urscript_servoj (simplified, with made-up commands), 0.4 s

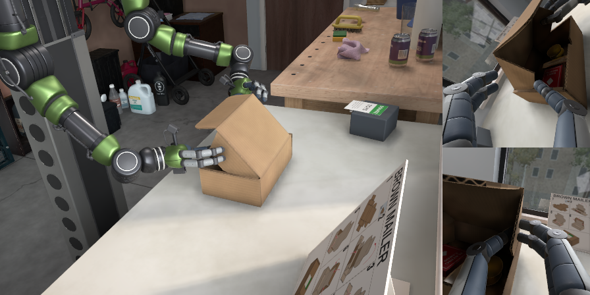R joints 2 -10 62 114 -56 -60, 513 -124 131, 98 16 14, 12 -96 26, 0, tips 0 -7 143, 12 11 146, -12 7 143. L joints 19 -3 77 52 -84 -62, 505 138 140, 64 -76 -11, -49 -30 -82, 59, tips 0 39 145, 12 -38 146, -12 -37 147. Torso joints 790. Base. Camera 884 -858 607, -39 78 -49, 91 40 -8
right: servoj([0.0312, -0.1703, 1.0890, 1.9938, -0.9860, -1.0515])
right: rq_move(255)
right: set_thumb([0.000, -0.007, 0.143])
right: set_index([0.012, 0.011, 0.146])
right: set_middle([-0.012, 0.007, 0.143])
left: servoj([0.3295, -0.0571, 1.3378, 0.9146, -1.4723, -1.0803])
left: rq_move(135)
left: set_thumb([0.000, 0.039, 0.145])
left: set_index([0.012, -0.038, 0.146])
left: set_middle([-0.012, -0.037, 0.147])
set_torso([0.790])
set_base([0.000, 0.000, 0.0000])

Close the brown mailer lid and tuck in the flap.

right: servoj([0.0292, -0.1695, 1.0872, 1.9918, -0.9839, -1.0551])
right: set_thumb([0.000, 0.000, 0.140])
right: set_index([0.012, -0.010, 0.134])
right: set_middle([-0.012, 0.004, 0.142])
left: servoj([0.2095, 0.0901, 1.3106, 0.6447, -1.4970, -1.1135])
left: rq_move(134)
left: set_middle([-0.012, -0.038, 0.147])
set_base([0.000, 0.000, 0.0003])
